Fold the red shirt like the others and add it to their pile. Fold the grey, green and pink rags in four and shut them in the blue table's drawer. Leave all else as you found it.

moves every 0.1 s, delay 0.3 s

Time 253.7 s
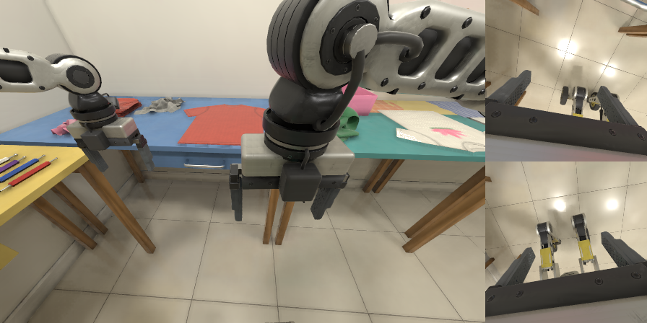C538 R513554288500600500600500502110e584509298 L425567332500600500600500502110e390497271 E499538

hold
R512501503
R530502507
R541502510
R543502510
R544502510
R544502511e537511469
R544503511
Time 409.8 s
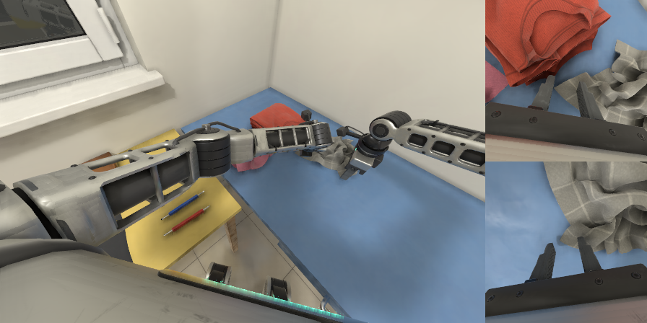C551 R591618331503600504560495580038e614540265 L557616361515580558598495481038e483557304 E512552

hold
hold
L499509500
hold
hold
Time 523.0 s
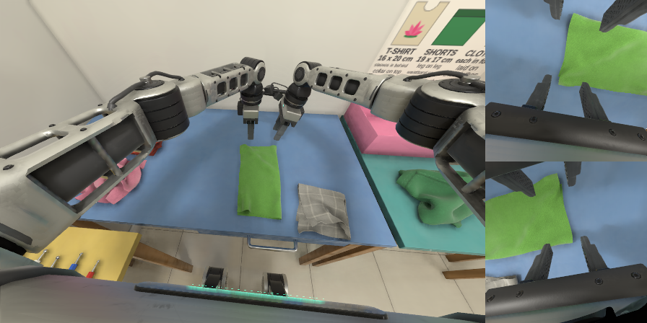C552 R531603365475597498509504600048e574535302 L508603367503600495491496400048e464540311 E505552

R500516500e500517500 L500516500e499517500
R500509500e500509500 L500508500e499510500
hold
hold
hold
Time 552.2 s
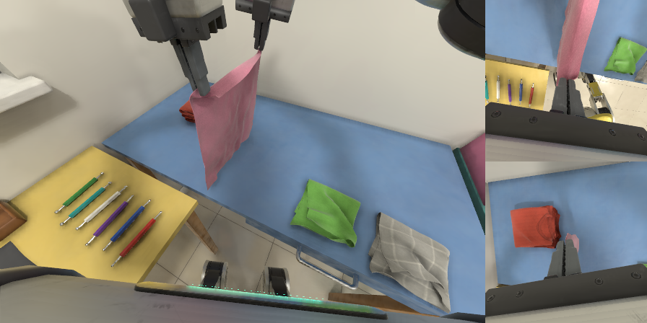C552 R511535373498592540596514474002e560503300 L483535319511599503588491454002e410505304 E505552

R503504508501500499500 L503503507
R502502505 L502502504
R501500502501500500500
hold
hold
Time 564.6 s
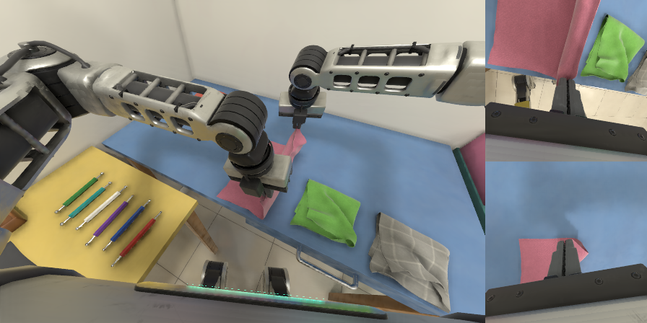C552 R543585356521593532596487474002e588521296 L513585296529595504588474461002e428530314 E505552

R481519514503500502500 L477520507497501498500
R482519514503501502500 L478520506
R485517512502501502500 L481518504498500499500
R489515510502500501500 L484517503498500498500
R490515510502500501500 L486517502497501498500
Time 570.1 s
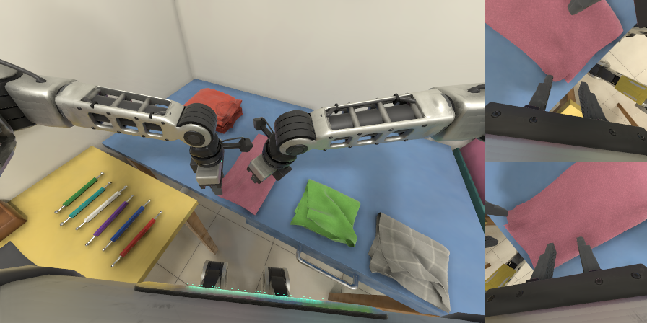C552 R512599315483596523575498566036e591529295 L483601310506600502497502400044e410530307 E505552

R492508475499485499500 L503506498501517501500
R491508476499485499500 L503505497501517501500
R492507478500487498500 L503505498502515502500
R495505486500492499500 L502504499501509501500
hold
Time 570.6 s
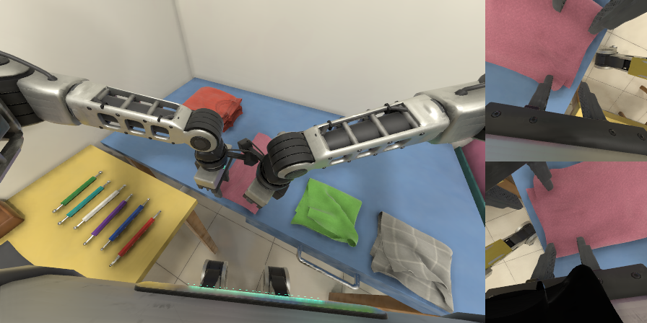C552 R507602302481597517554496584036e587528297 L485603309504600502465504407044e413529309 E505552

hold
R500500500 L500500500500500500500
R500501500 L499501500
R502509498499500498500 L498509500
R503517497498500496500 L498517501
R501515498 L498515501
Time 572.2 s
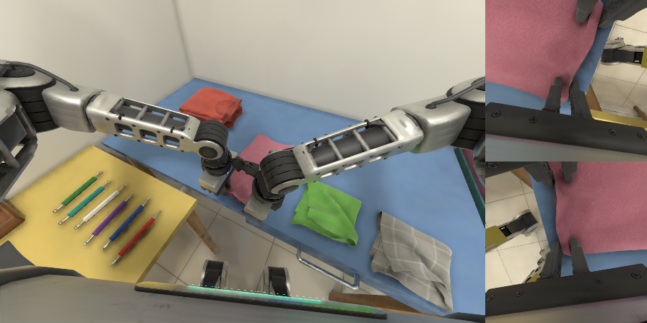C551 R507609298483598514546495589012e584532299 L487609311504600503454505411006e416533310 E505552

R502502502500500500495
hold
hold
hold
hold
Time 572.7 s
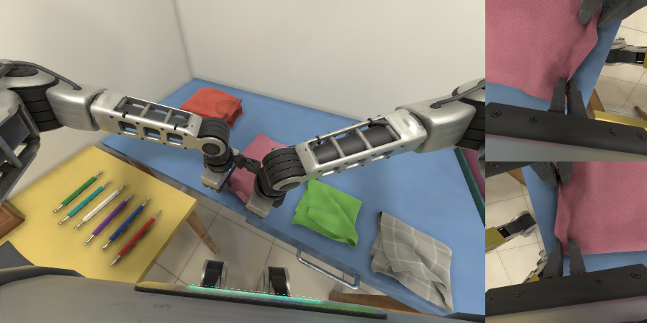C551 R508609299483598514546496589011e585532298 L488609313504600503454505412006e417533310 E505552

R504494502500500499500 L501494503499500499500
R507486503 L502485505498500497500
R508481502 L502480505498500496495
R508481502 L502480505499500496500
R507480506501501500500 L504480507500500497500
R506481509501501499500 L506480510
R507481510501500499500e506482496 L506481511501500499500
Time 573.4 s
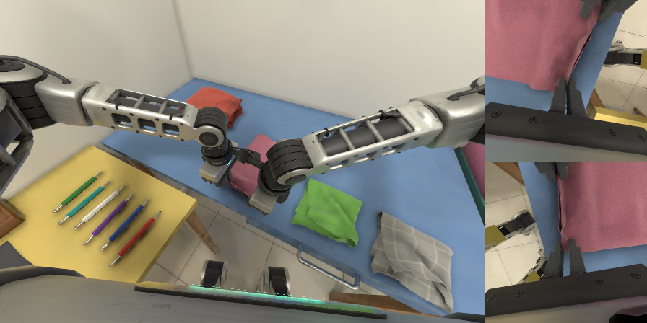C552 R510604300484598514546495589011e588528297 L488604314507600501454504411003e415531309 E505552

R506482510501500499500e507484496 L506482510
R504489506 L504489506
hold
hold
hold
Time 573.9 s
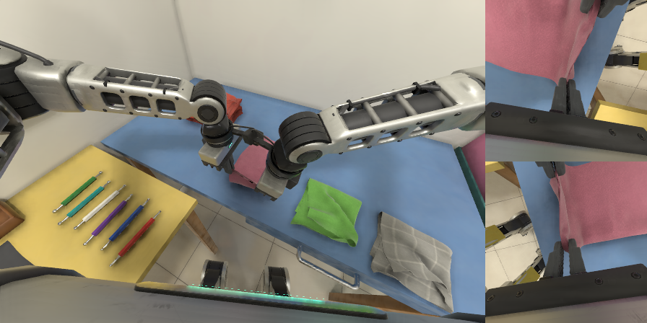C552 R514593304484598516546493588011e592521295 L491594319511599502454507412003e415526309 E505552

hold
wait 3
R505492509501500500500 L505493509501501500500
R511485517502500499500 L510485518502501499500e508489503
R514482521502501499500 L513481521502501499500
R513483521 L513482520502500499500
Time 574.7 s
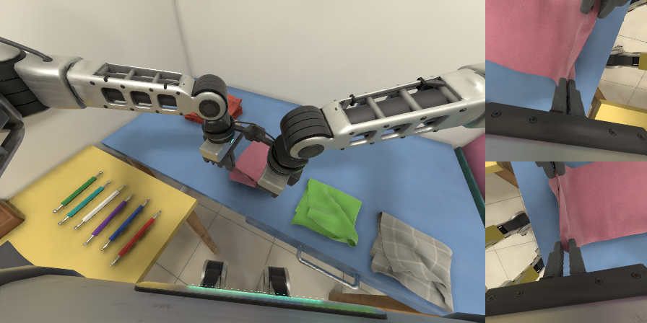C552 R514592305485598516546493588011e592520294 L492593320511599502454507412003e415526310 E505552

R513487522501501499500 L514487522502500499500
R515492524 L515492524
R515494524e508495494 L515494525500501500500
R515496524500501500500 L515496525
R516502525 L515503525501501500500
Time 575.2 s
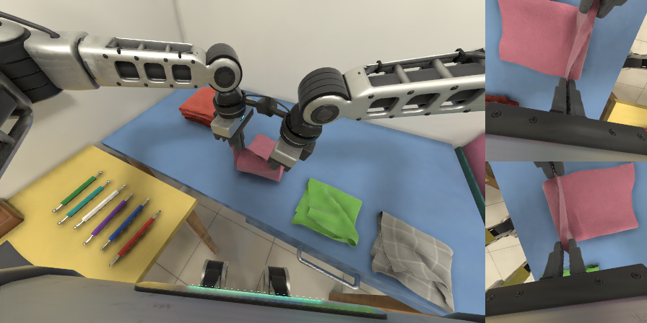C552 R521584316486597519547490588011e597516291 L498584330512599505453510412003e421521312 E505552

R517509526501501499500 L516510525502501499500
R516513526 L517512526
R515513526501501499500 L516513526
R514515523 L514515523502501499500
R512518519502500500500 L512518519
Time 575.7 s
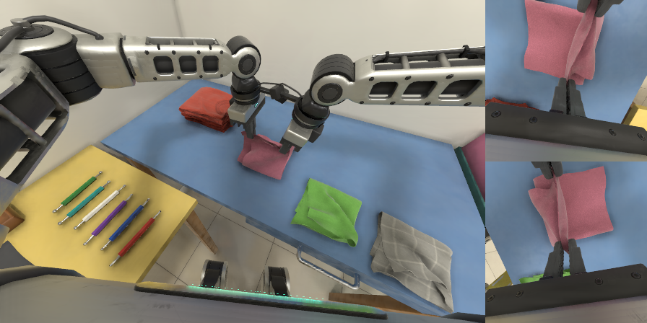C552 R530585331487597519549489587011e600517288 L508585345513599505451511413003e433523315 E505552

R511519517502500499500 L511519517
R511520517502501499500 L511520517502500499500
R509521515e498508502 L509521515
R507520512502500499500 L507520512502500499500
R504513506 L504512507
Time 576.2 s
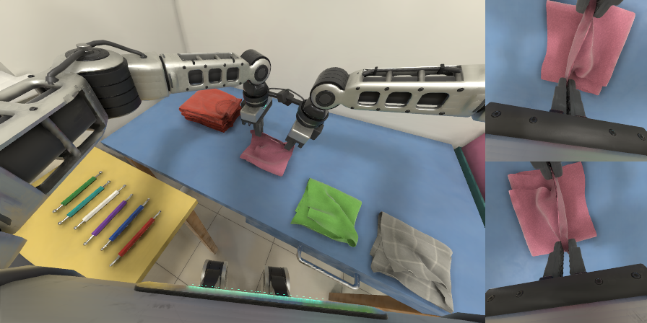C552 R537594342489597522549487586011e600522289 L515594357514599506450513414003e445530315 E505552

L501505502501500500500
hold
R500499500
hold
hold
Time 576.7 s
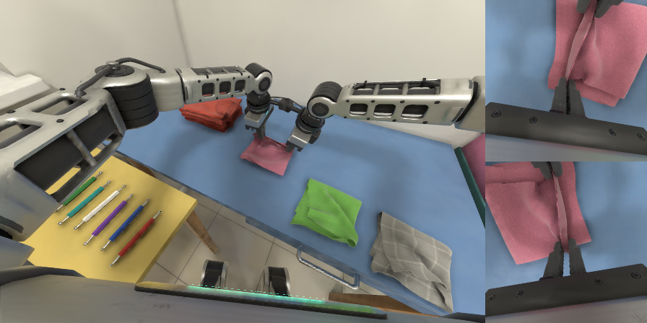C552 R540602346490597524549484586011e599526290 L518602361515598509451515414003e451535315 E505552

L500499501
hold
L500499500
hold
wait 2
R503505506499501501500 L504505506
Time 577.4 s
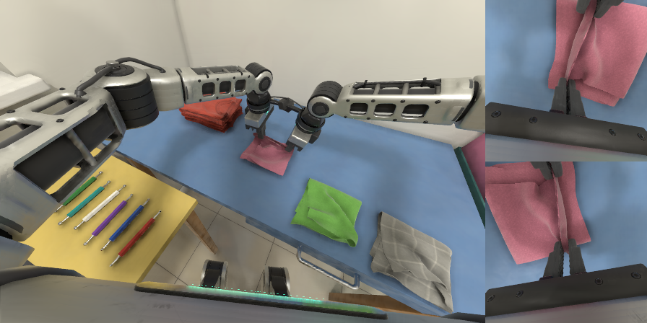C552 R540601346490597524549484586011e599526290 L518601361515598509451515414003e451535315 E505552

R506510511498501501500 L507510511499501501500
R506512509 L506512509
R504510505500500500510 L503510505500500500511
R503506504500500500503 L502505505
R503502506500500500506 L504502506500500500513
R504499507 L505500506
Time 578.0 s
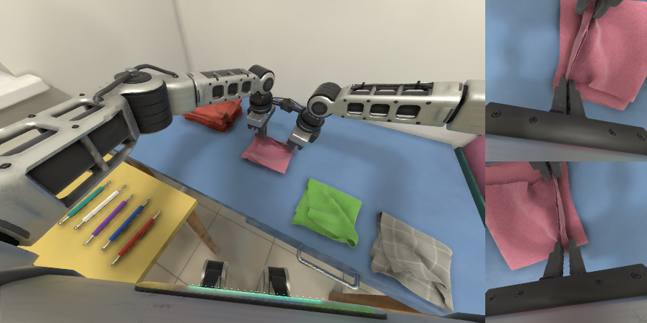C552 R542605349489597522550486586011e598528291 L519605364514599507450513415003e458537313 E505552

R504498506500500500516 L504499506500500500513
R504498506 L504498506
R504499506501500500500 L504498507
R505498508502501499500 L506498509502501499500
R506497510503501498500 L506498510503501498500
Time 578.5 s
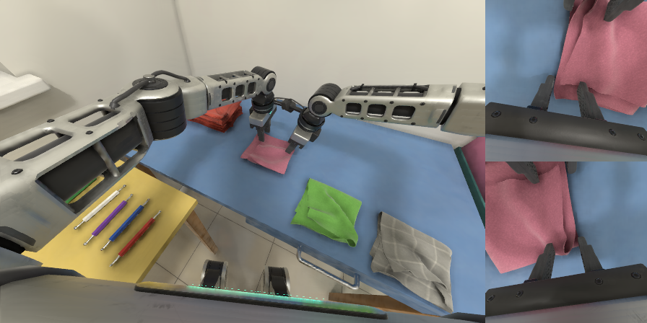C552 R544606352489597522550486586041e597530291 L521606367514599507450514415040e465539312 E505552

R504498507 L504498506503500499500
hold
hold
hold
R499481499e503488499 L499481499
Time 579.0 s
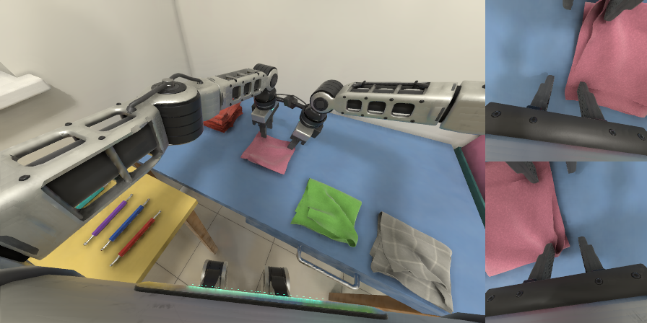C552 R546605356491596525550483585041e597529292 L524605371516598510449517415040e472539309 E505552

R499463496 L497463496500499500500
R502463489499503501500 L489463491499493499500e466476513
R507475482496506502500 L484475486497488499500e461480510
R510480481496508502500 L481480484496485499500
R509480480496508502500 L480481483496485499500
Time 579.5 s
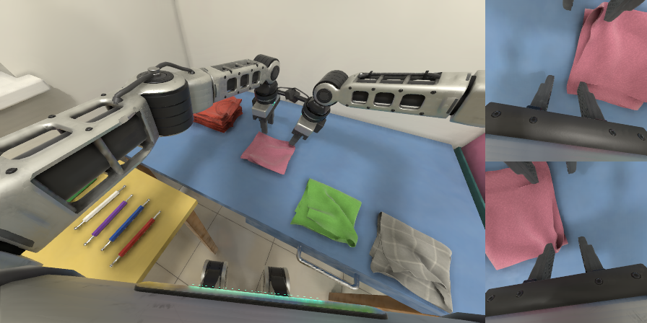C552 R546597356491596525550483585041e598525291 L523597370516598511450518415040e466535312 E505552

R509478480496507502500e513488487 L481479484496485499500
R509480480495507502500e512488487 L481480484496485500500
R510480480495508502500e512489486 L481480484496485500500
R509480480495508502500 L480480484496485499500
R509480480495508502500 L480479484496485499500
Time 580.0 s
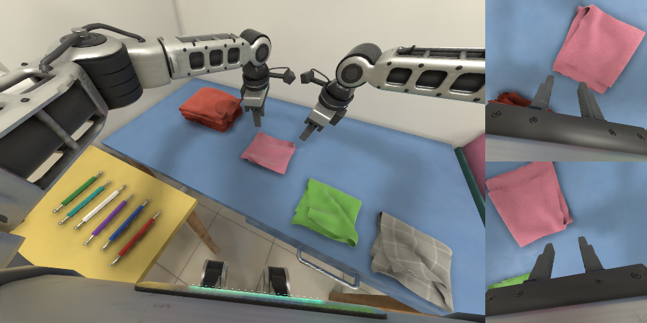C552 R550584345490597520562490578041e606519284 L514584362515598510474514404040e447525315 E505552

R509481480496507502500 L482481484497485500500
R508487478498505502500 L484487481497484500500
R506495476499504501500 L485492479498484499500
R506499476499504500500 L486495479498484499500e480491494
R506499476499503500500 L487495479498484500500
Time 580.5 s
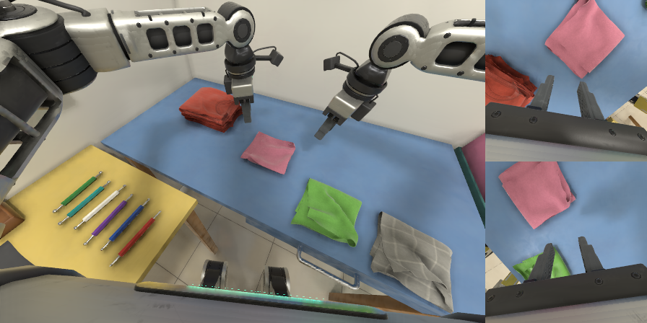C552 R555573334489598514573499569041e613514276 L503573354513599508503508400040e433518314 E505552

R506499475500503500500 L487495479499484500500
R506498476500503500500 L486495479499484499500
R506498476500503500500 L485496479498484499500
R506499476499503500500e509499481 L486496479498484500500
R506499475499503500500 L487495479498483500500
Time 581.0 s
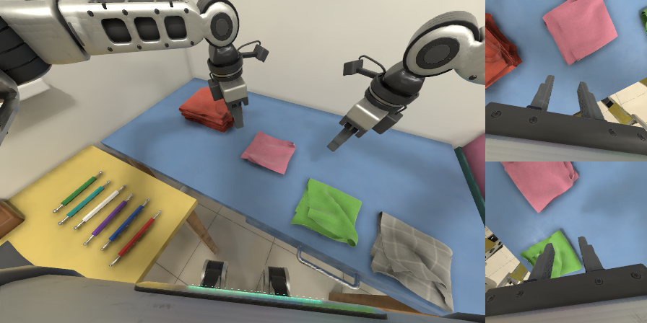C552 R558571322488598514577500564041e619515266 L496570343512599509530505405040e421514311 E505552

R505498475500503500500 L486495478498483499500
R506498476500503499500 L486495478499484499500
R506498476500503500500 L486495479499484500500
R506499476499504500500 L487495479498484500500e487492491
R505499477499503500500 L488496480498485500500
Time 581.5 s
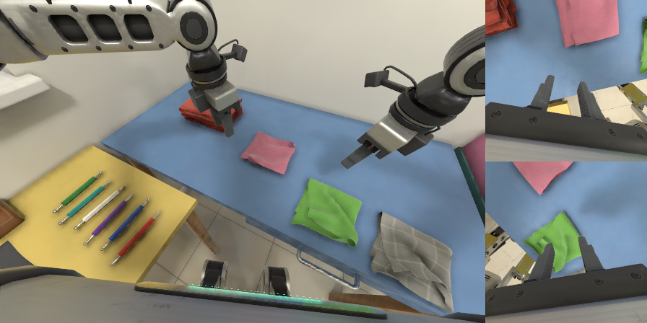C552 R562570307489598514581500559041e624516255 L488567330511599511561502421040e412512306 E505552

R503499486 L492498488499491500500
L497499496
hold
hold
B499500499
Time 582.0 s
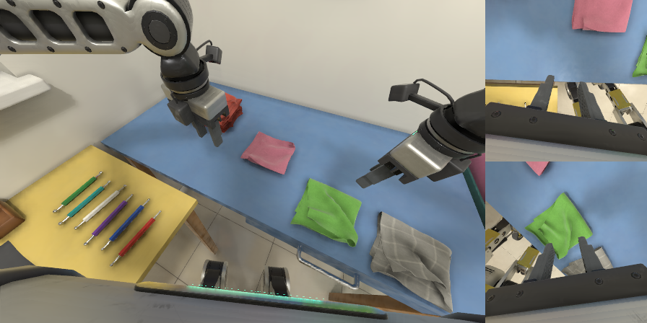C551 R564570296490598515584500554041e627519245 L481565320508599512579501439040e405509302 E505552

B492500492
B479500478
R501500498500501500500 B465501463
R501499497 L501499498 B453502450
R500499498 B445503441
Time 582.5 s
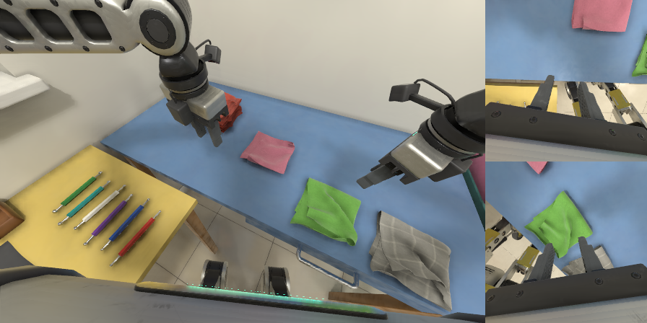C552 R564570296490599514584500554041e627519244 L481565320508599511579500439040e405509302 E505552

B441504436
R500500499 B441504436
L500500500 B445503441
B453502449
B464501460
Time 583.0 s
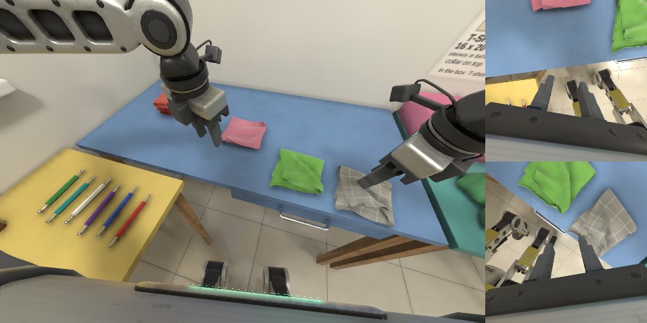C552 R565570296490599514584500554041e627519244 L481565320508599511579500439040e405509302 E505552

B477501474
R499500502 L499501501 B491501489
hold
hold
hold
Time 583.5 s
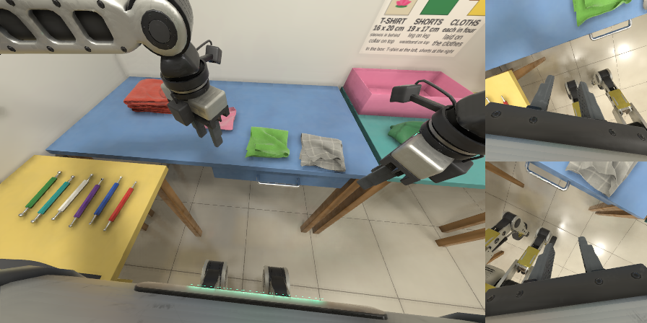C551 R565570296490598515584500554041e627519245 L481565320508599512579501439040e406509303 E505552

hold
hold
hold
R493511504502494497500
R486522508504488494497
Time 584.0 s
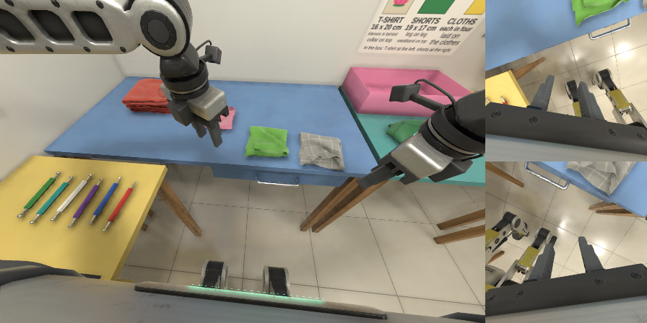C552 R565570296491599514584500554041e627519244 L481565320508599511579501439040e406509302 E505552

R483526510505486493500
R483525510505486493500
R483525510505486493500
R483525510505486493500
R483524510505486493500
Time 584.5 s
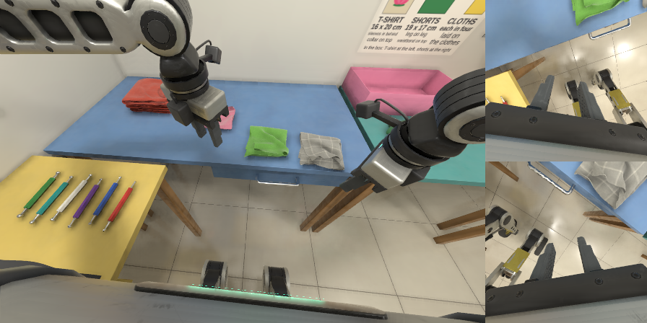C552 R559579299496598519574490567038e625519253 L481565320508599511579501439040e406509302 E505552

R483525510505486493497e481503532
R483525510505486493500
R483525511505486493500
R485526513506487494500
R486528515506489495500
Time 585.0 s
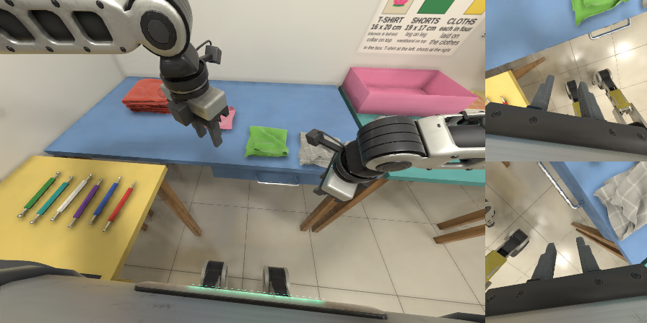C552 R549593305504596527551475582035e616521272 L481565320508599511579501439040e406509302 E505552

R487529516506490496500
R488529517506490496500
R488528517506490496500
R487529517506490496500
R487529517506489496500e480517512
